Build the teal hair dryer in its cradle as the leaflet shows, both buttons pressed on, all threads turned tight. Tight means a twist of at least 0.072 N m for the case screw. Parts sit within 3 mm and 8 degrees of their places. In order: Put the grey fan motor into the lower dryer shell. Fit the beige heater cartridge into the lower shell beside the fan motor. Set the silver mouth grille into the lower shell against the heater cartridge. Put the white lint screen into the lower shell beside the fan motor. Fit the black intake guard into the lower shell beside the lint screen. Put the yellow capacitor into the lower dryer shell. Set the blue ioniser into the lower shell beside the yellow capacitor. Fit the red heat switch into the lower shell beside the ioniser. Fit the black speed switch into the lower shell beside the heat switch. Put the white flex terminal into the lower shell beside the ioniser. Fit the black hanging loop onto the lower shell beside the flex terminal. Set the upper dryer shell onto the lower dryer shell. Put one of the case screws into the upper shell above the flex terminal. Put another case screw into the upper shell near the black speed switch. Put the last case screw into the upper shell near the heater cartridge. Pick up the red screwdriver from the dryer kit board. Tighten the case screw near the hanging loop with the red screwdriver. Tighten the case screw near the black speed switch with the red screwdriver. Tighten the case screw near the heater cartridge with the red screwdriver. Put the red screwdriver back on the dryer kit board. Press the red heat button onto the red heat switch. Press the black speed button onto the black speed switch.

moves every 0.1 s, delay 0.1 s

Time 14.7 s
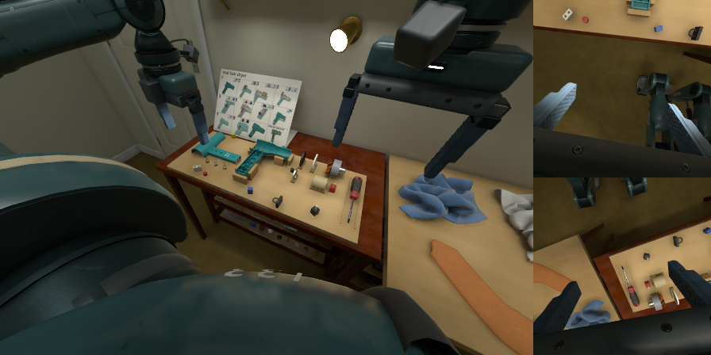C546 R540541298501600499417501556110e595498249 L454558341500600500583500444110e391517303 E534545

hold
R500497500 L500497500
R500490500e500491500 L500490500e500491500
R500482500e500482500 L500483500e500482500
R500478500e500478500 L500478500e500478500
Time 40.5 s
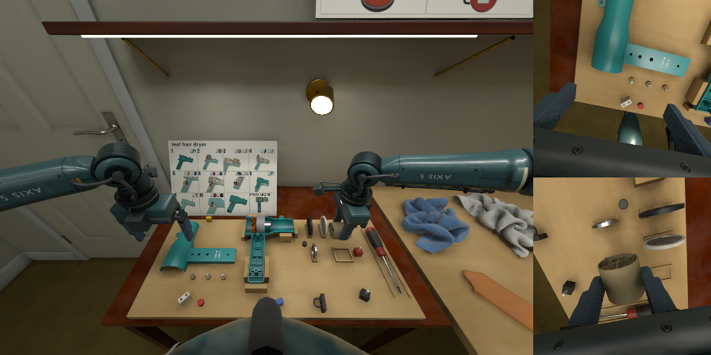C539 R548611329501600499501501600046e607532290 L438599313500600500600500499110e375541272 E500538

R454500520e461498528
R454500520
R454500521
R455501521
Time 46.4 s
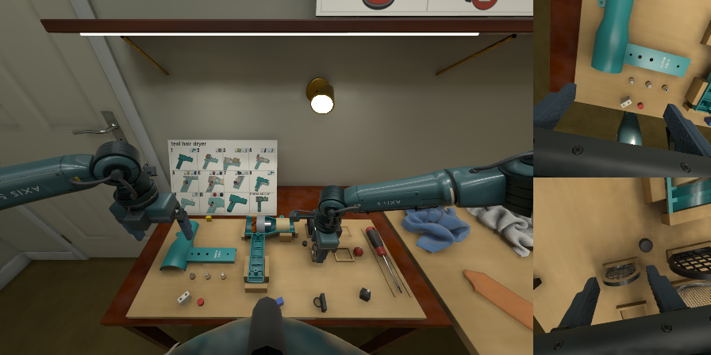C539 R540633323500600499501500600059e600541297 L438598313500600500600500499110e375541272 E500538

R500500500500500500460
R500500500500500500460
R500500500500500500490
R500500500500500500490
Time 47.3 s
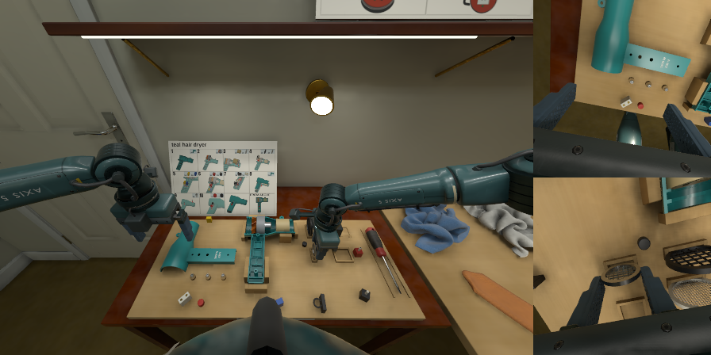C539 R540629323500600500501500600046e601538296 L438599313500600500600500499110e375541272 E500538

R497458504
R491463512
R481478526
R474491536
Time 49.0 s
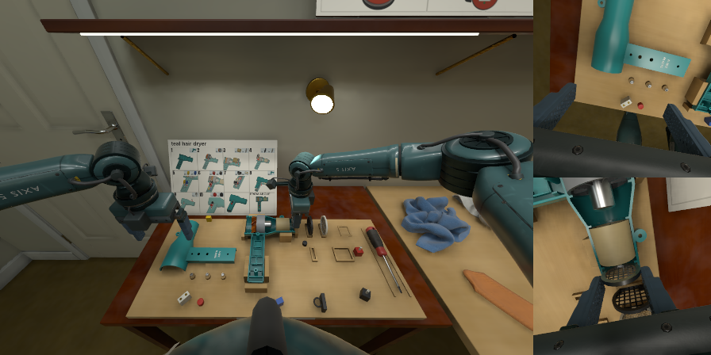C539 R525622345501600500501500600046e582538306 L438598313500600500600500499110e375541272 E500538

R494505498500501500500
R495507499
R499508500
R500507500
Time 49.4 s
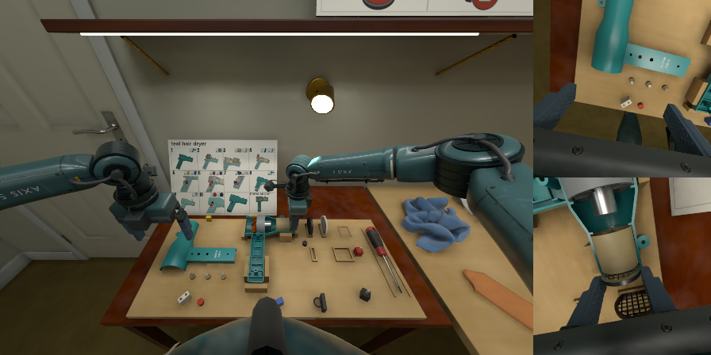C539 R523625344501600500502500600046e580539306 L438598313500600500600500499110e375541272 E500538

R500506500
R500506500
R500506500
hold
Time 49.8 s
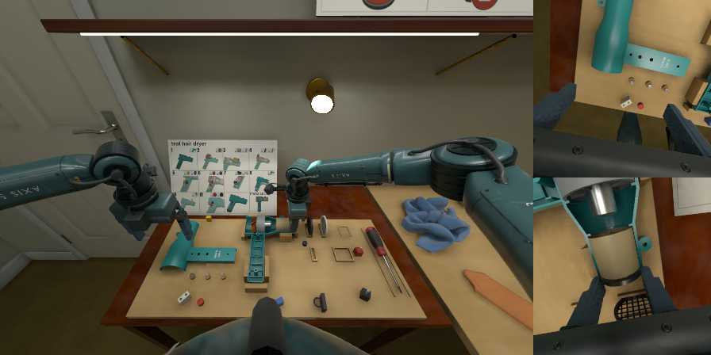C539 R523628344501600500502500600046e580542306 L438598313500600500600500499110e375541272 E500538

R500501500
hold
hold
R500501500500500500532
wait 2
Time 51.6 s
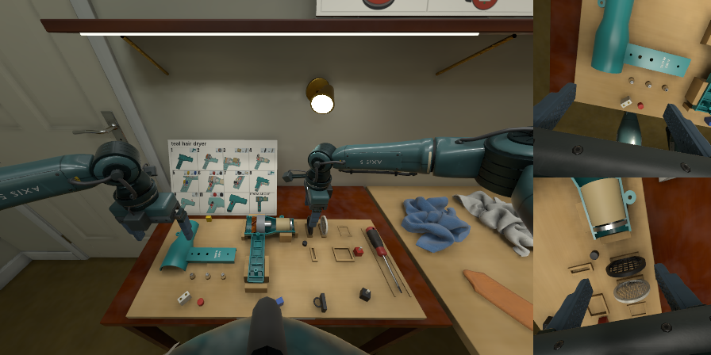C539 R541615345500600500502500600078e597535298 L438598313500600500600500499110e374541272 E500538

R524505501e513501492
R512510501e503500498
R504511500e499503501
R501509500
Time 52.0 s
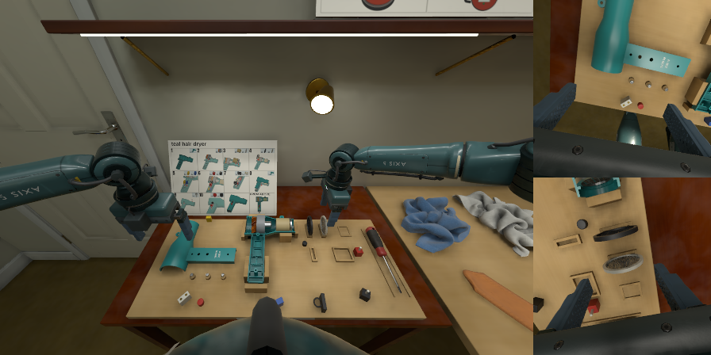C539 R551617346500600499501501600078e600535296 L438598313500600500600500499110e375541272 E500538

hold
hold
hold
R500508500
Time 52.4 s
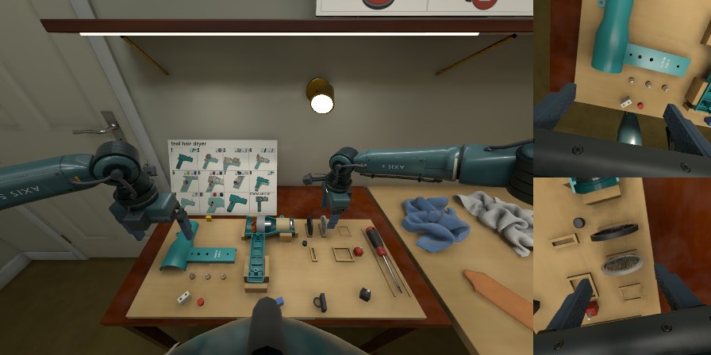C539 R551619346500600499501501600078e600536296 L438598313500600500600500499110e375541272 E500538

R500517500500500499500
R500521500
R500521500
R500517500
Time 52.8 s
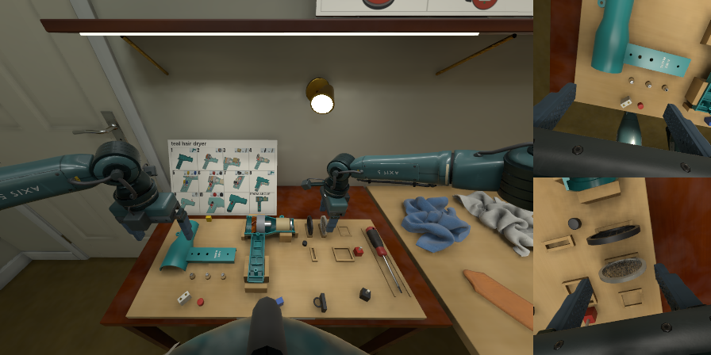C539 R551626346501600499501501600078e598540298 L438598313500600500600500499110e375540272 E500538

R501511500
R501505500
R500502500
hold
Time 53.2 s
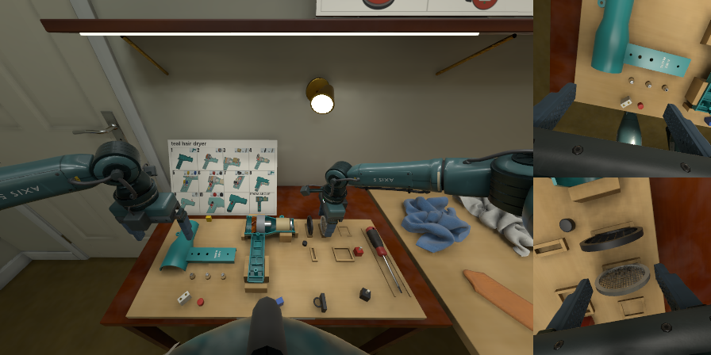C539 R551630346501600499501501600078e598542298 L438598313500600500600500499110e375541272 E500538

hold
R500500500500500500460
R500500500500500500460
R500500500500500500460
R500500500500500500460
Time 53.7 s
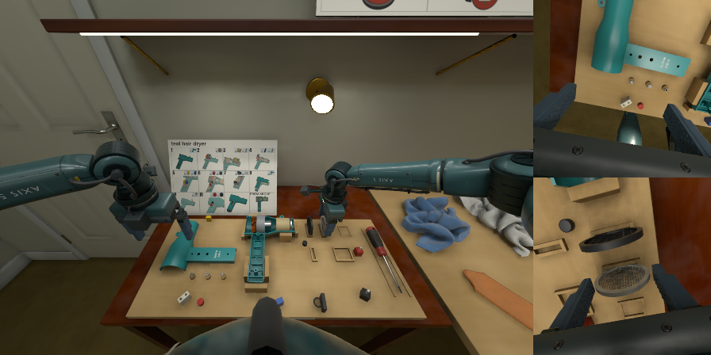C539 R551630346501600499501501600067e598542298 L438598313500600500600500499110e375541272 E500538

R500500500500500500490
R500500500500500500490
R500499500500500500490
R500494500
R500487499
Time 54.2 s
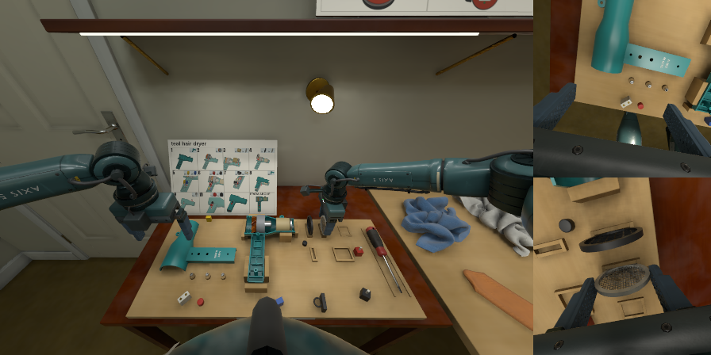C539 R551629346501600499501501600066e598541298 L438598313500600500600500499110e375540272 E500538

R500477499
R500467500
R498458500
R494455500
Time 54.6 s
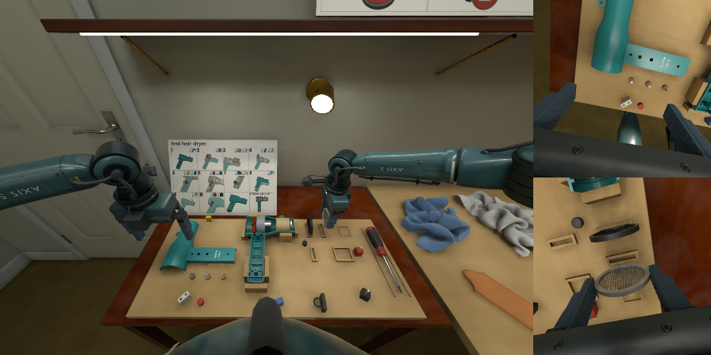C539 R551618345501600499501501600066e600537297 L438598313500600500600500499110e375541272 E500538

R478466500500500500500e490482504
R462481499e477486512
R453493499
R451498500
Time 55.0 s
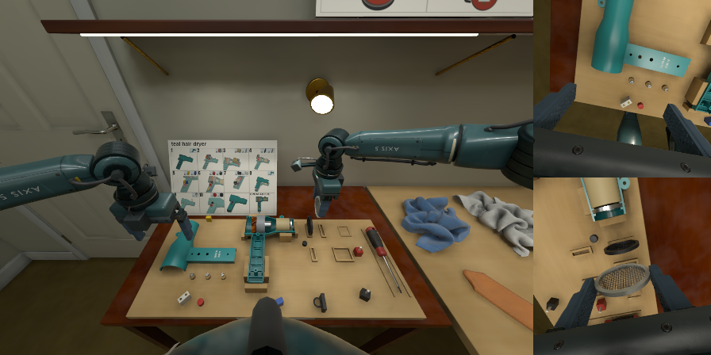C539 R537605346501600499501501600066e592529300 L438598313500600500600500499110e375541272 E500538

R450500499
R450500499
R450501499
R450500500
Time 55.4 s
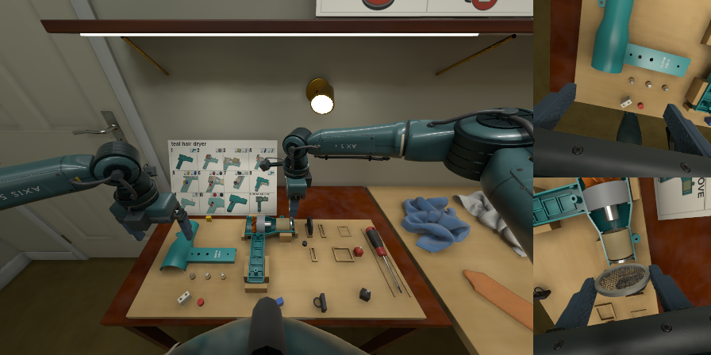C539 R517606345501600499501501600066e580530305 L438598313500600500600500499110e375541272 E500538

R450500500
R451501499
R451504499
R455509499
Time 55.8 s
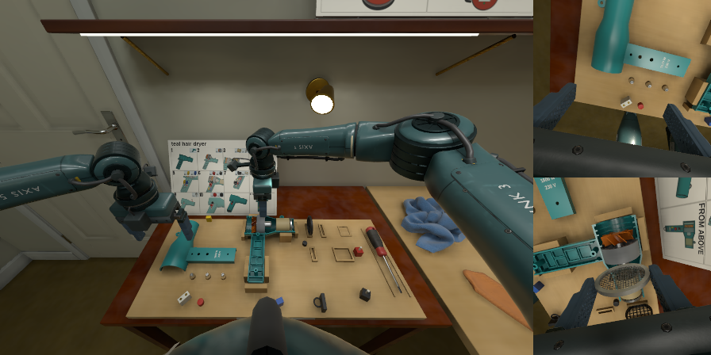C539 R496606345501600499501501600066e561533309 L438598313500600500600500499110e375541272 E500538

R469521499
R485530500
R496528501500501501500
R500519501
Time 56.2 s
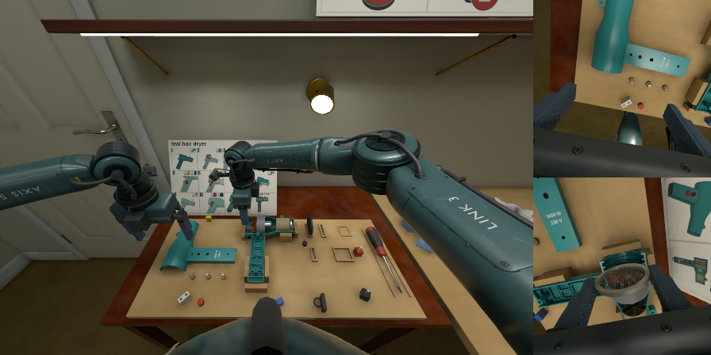C539 R484616345501600499501501600066e546540309 L438598313500600500600500499110e375541272 E500538

R500513500
R500510500
R500507500
hold
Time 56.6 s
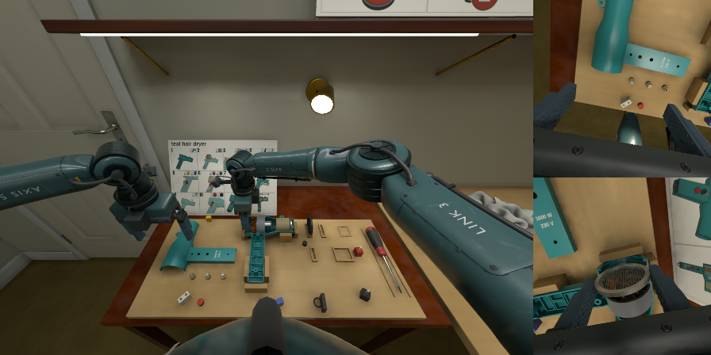C539 R484621345501600499502501600066e545544309 L438598313500600500600500499110e375541272 E500538

hold
hold
R504501500
R507504500500500499500
R506507500
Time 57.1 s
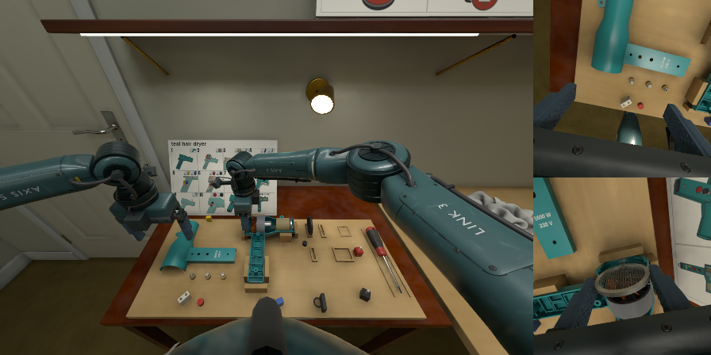C539 R485622345501600499502501600066e546544309 L438598313500600500600500499110e375541272 E500538

R503508500e500502500
R501507501e497501500
R500505501
R500505500
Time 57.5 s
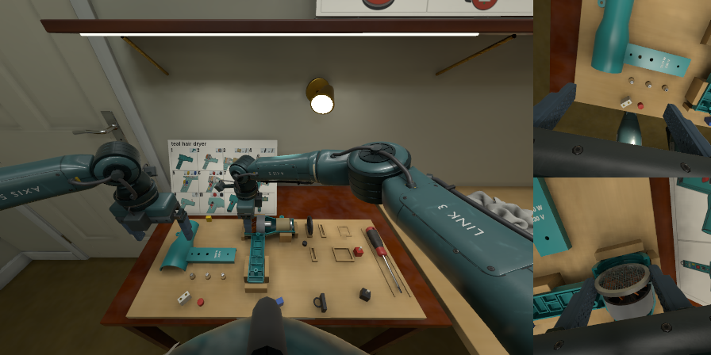C539 R486625345502600499502501600066e546545309 L438598313500600500600500499110e375541272 E500538

R500506499
R500506499
R500505500
hold
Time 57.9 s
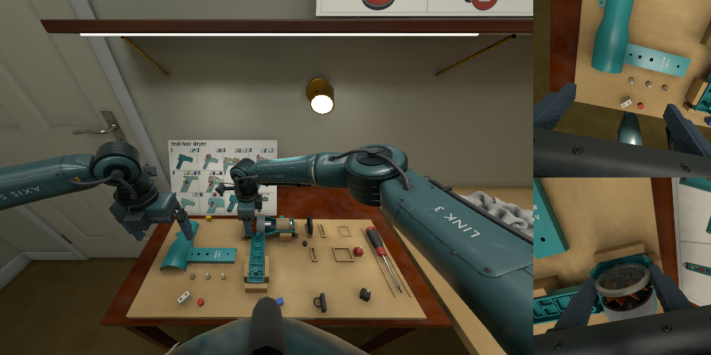C539 R486627345502600499502501600066e546546309 L438598313500600500600500499110e375541272 E500538

R500501500
hold
hold
R500500500500500500513
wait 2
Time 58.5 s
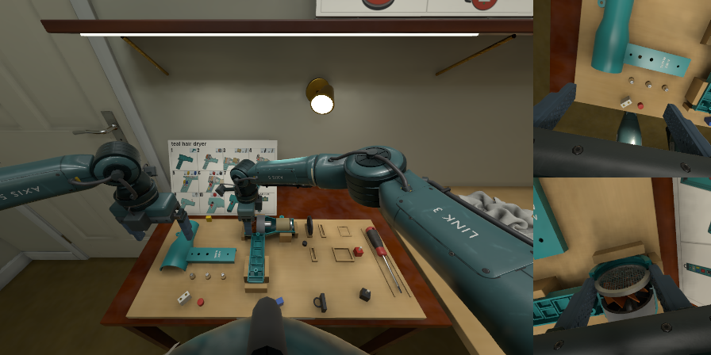C539 R486628345502600499502501600066e546547309 L438598313500600500600500499110e375541272 E500538

hold
R500497500
R500490500
R502479500
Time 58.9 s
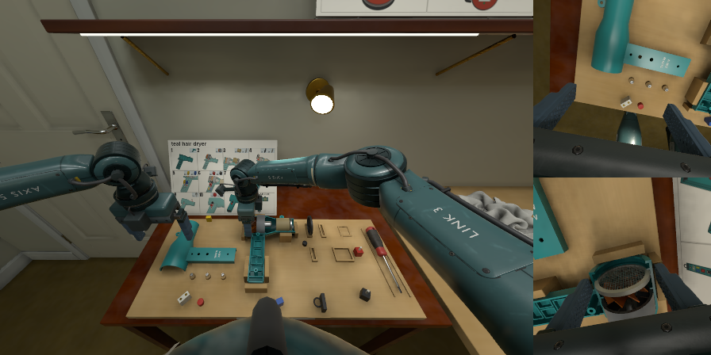C539 R486627345502600499502501600079e546545309 L438598313500600500600500499110e375541272 E500538

R507469500
R520471501
R538483501
R549492501
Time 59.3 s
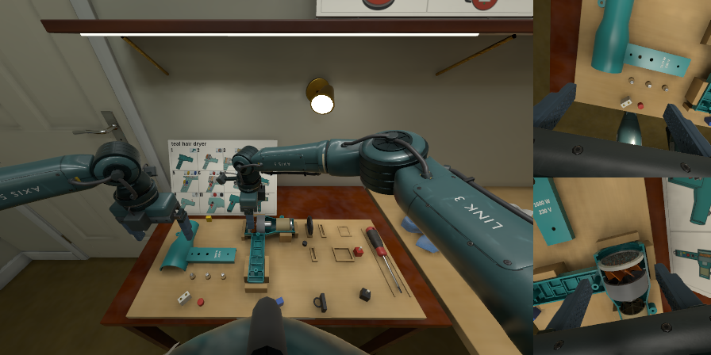C539 R490616345502600500502500600079e552539310 L438598314500600500600500499110e375541272 E500538

R552497501
R552498501500499500500
R553499501
R552500501e541494488
